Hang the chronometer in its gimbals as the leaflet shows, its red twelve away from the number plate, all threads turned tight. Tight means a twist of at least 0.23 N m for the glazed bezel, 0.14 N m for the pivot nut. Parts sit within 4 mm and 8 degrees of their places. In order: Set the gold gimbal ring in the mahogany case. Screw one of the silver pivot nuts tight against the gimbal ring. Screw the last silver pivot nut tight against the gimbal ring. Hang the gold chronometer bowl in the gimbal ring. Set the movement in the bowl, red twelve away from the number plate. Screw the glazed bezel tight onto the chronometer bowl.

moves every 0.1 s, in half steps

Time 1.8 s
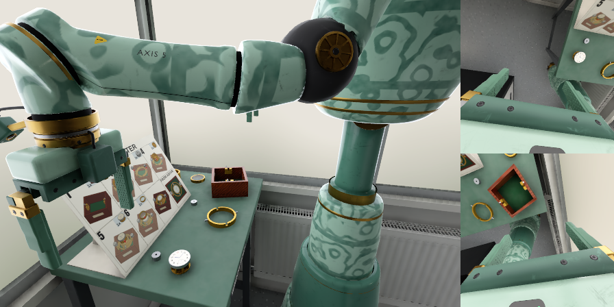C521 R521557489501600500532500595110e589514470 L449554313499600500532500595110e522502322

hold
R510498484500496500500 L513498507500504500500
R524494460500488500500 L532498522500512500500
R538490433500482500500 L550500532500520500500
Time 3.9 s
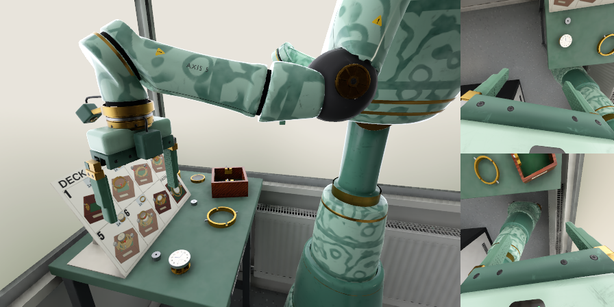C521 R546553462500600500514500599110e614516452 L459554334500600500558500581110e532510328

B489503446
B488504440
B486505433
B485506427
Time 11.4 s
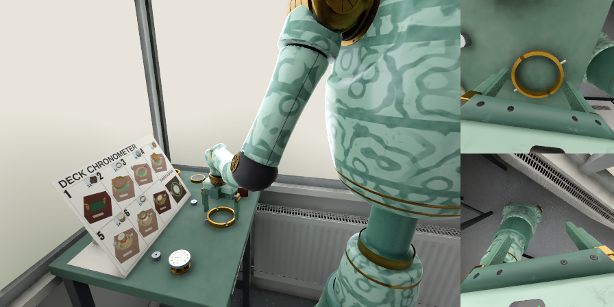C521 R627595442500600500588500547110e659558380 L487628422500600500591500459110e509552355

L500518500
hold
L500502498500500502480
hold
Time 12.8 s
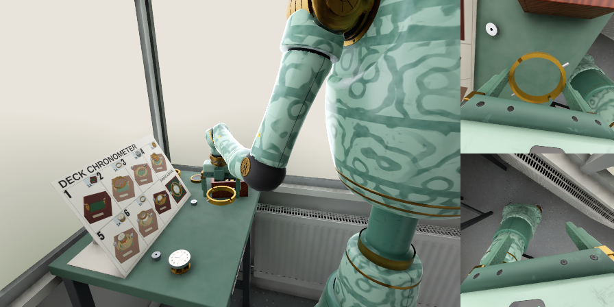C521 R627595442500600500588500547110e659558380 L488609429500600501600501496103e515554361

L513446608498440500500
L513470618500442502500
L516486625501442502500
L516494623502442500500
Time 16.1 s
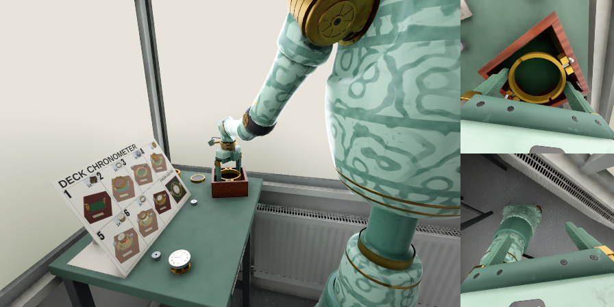C521 R627595442500600500588500547110e659558380 L494616476499600500569500573110e518540410

hold
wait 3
L500476500500498500500
L497454497500496500460
L489444479500492500460
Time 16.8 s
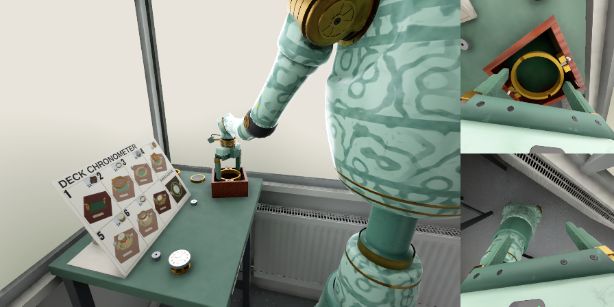C521 R627595442500600500588500547110e659558380 L493611476499600501568500574102e519541408

L478448454500488500460
L461468423500484500481
L448490399498480500500
L442506390498480500500
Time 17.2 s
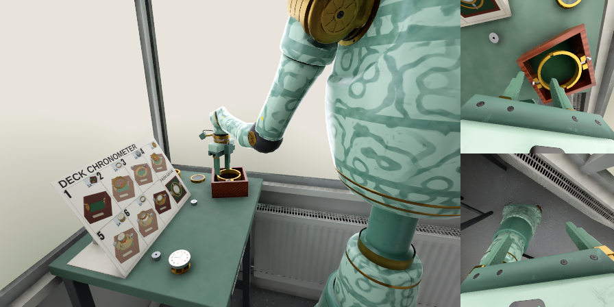C521 R627595442500600500588500547110e659558380 L486604461499600501559500581052e520549396

L442514388498480500500e490528420
L442518388498480500500
L444520390498480500500
L445520392500480500500
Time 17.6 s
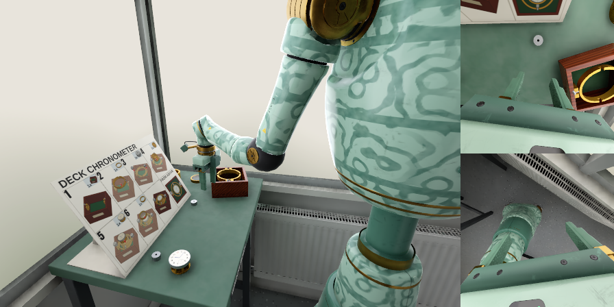C521 R627595442500600500588500547110e659558380 L474608438500600501547500589052e518554379

L444520390500478502500
L444518390498478501500
L444520390498480500500
L445520394500482500500
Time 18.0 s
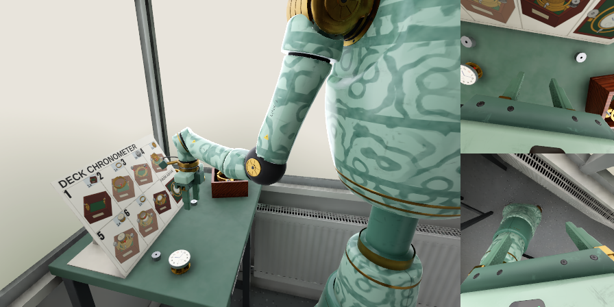C521 R627595442500600500588500547110e659558380 L461612414499600500532500595052e515555365

L445518392500480500500
L446518391500480500500
L447520393500480500500
L451520402498482500500
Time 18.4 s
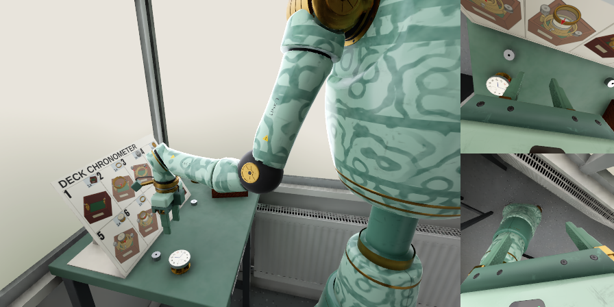C521 R627595442500600500588500547110e659558380 L449617391500600501518499598052e511553353

L456520416498484501500
L471522442500488502500
L484522465500492500500
L494518484
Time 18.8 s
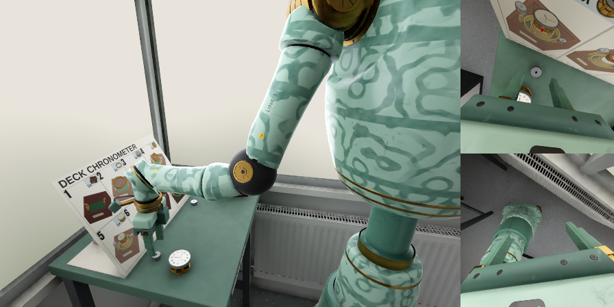C521 R627595442500600500588500547110e659558380 L442622378500600500508500600052e507550349

L497512495
L500506502500500502500
L501504502
L502502500
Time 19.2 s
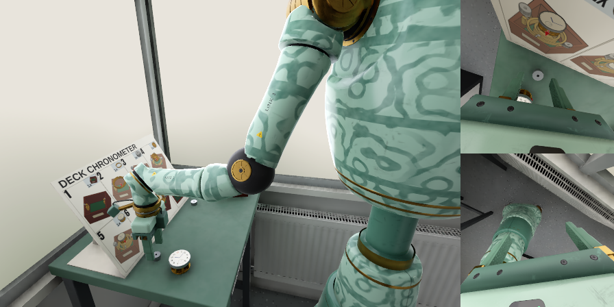C521 R627595442500600500588500547110e659558380 L442624377500600500508500600052e506550349

hold
hold
L501504502
L501510504502500500500
L501524504
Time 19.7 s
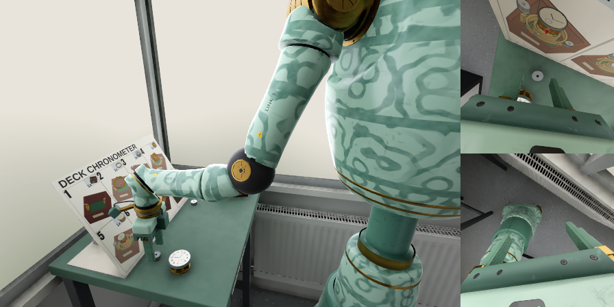C521 R627595442500600500588500547110e659558380 L442625378499600500508500600052e506550349

L500532500
L500526500
L500512500500500500460
hold
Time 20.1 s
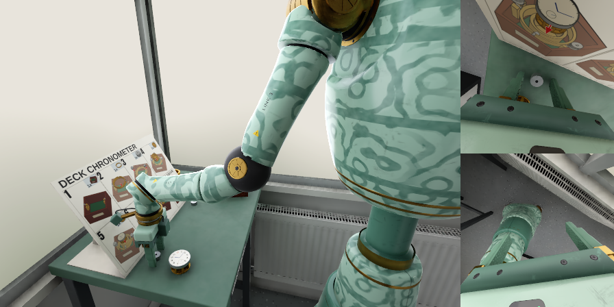C521 R627595442500600500588500547110e659558380 L442630378500600501508499600047e505550351

hold
L500500500
hold
hold
L504478507500496500500
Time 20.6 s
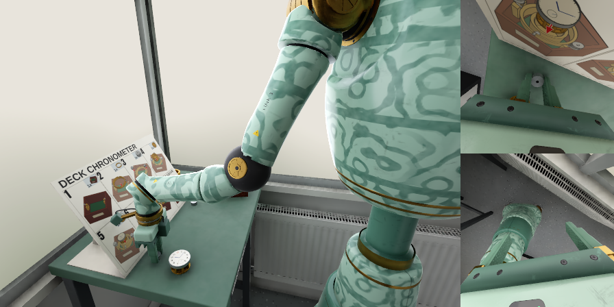C521 R627595442500600500588500547110e659558380 L442630378500600501508499600022e505550351

L512458519500490500500
L532454549500484500500
L551458580498480500500
L561464599499478498500
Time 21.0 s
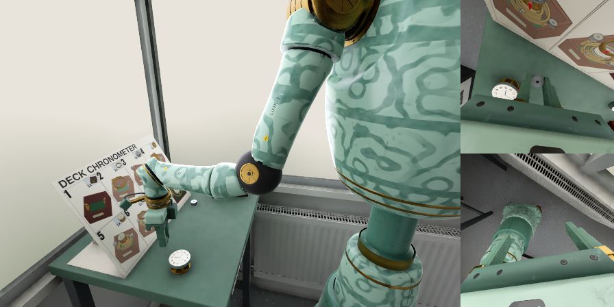C521 R627595442500600500588500547110e659558380 L448621387499600501497499600022e512553354

L565468608500476498500
L567470608500474500500
L565470608498476500500
L565470608500476500500
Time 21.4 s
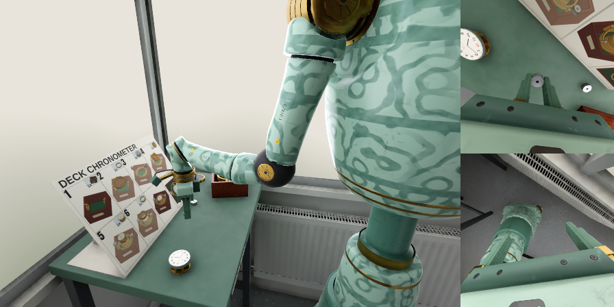C521 R627595442500600500588500547110e659558380 L462615410499600500479500598022e522556369

L567470608500476500500e542498576
L565470606500476500500e538492573
L563470605500476498500
L564472604500476498500
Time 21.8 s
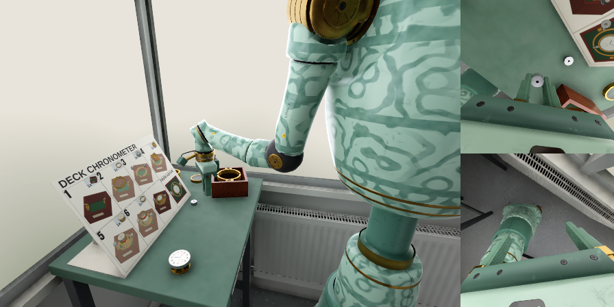C521 R627595442500600500588500547110e659558380 L476608433500600500461500592022e531555385

L564472604500476500500
L563474599500478500500
L553480587500482500500
L539494563500486500500
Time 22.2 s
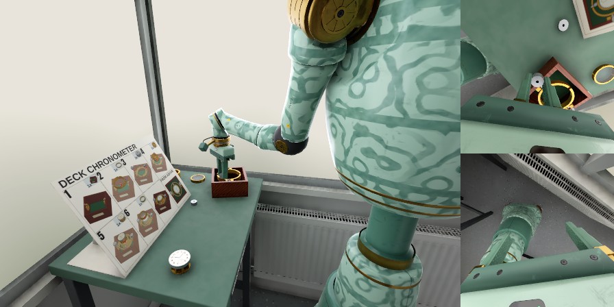C521 R627595442500600500588500547110e659558380 L489603454500600500447500585022e538549400

L524506539500490500500
L512512517502494500500
L505512505
L500512498
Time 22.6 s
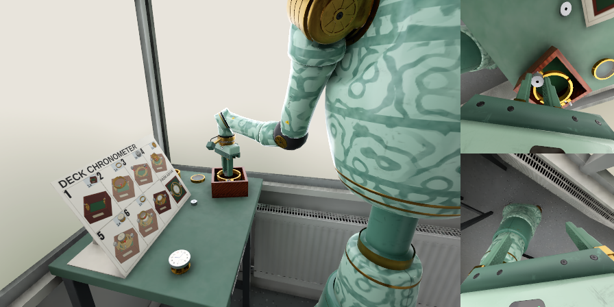C521 R627595442500600500588500547110e659558380 L493605459500600500442500582022e538548402

L499508498
hold
L500502500
hold
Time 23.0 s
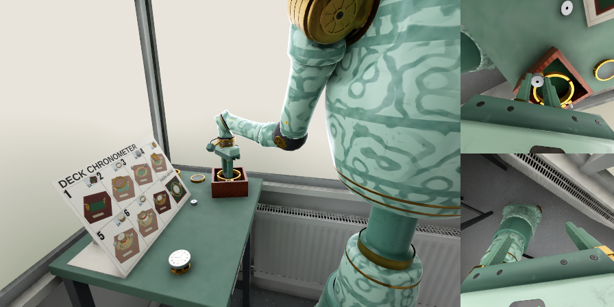C521 R627595442500600500588500547110e659558380 L493607459500600500443500582022e538548402

hold
hold
L500502500e493504494
L500508500
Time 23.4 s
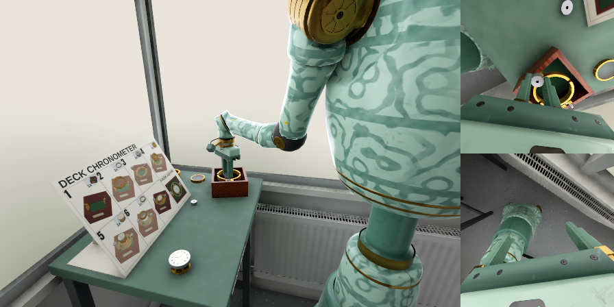C521 R627595442500600500588500547110e659558380 L493607459500600500443500582022e537548402

L500510500
L500508500502500500500
L500508500
L500508498
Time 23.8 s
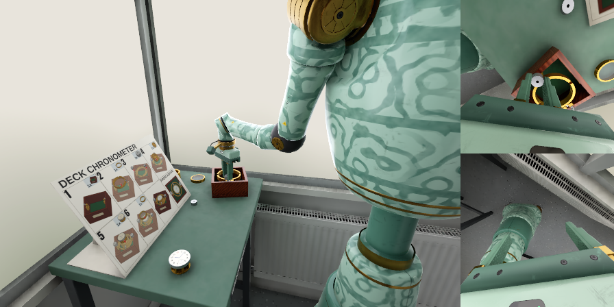C521 R627595442500600500588500547110e659558380 L492609459500600501443499582022e536549401

L500508498
L500508500
L500506500
L500504500
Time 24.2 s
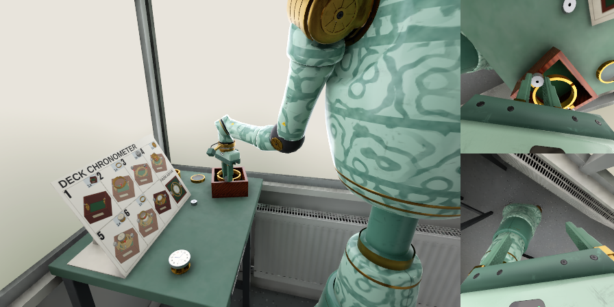C521 R627595442500600500588500547110e659558380 L493611459500600501443499582022e536549400

hold
L500502500
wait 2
L500500500500550500500
L500500500500598500500
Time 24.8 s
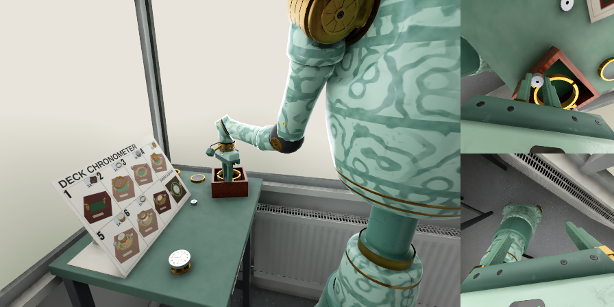C521 R627595442500600500588500547110e659558380 L493611459500600501455499589022e535550399

L498500500500616500500
L498500500500620500500e456508471
L498500500500620500500
L498500500500620500500
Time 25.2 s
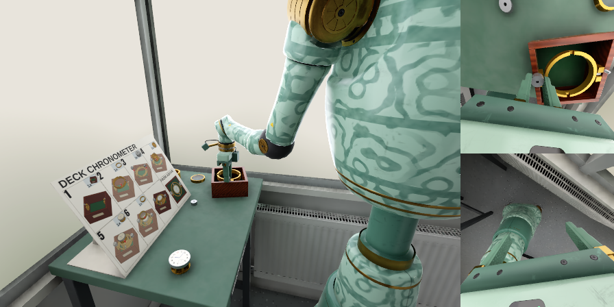C521 R627595442500600500588500547110e659558380 L493611459500600501539499592022e526551394

L498500501502622500500
L498500501502620500500
L498500501500620500500
L498500501500620500500
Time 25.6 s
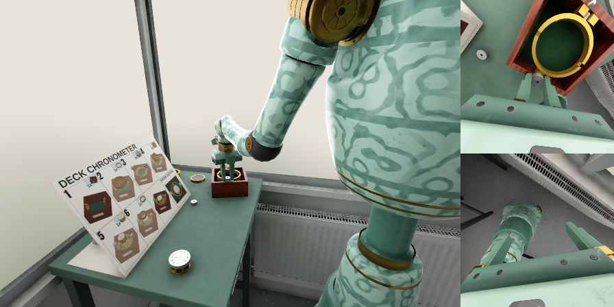C521 R627595442500600500588500547110e659558380 L493611459500600501596500527022e517551390

L500498502502620500500
L500498502500620500500
L500498502500620500500
L500498502500620500500
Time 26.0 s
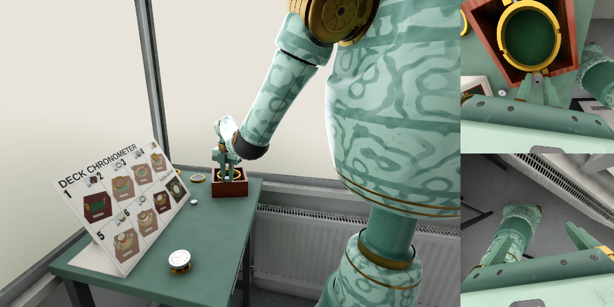C521 R627595442500600500588500547110e659558380 L492611459500600501582501442022e508548388

L500498502500620500500
L500498502500620500500
L500498502500618500500
L501498502500618498500
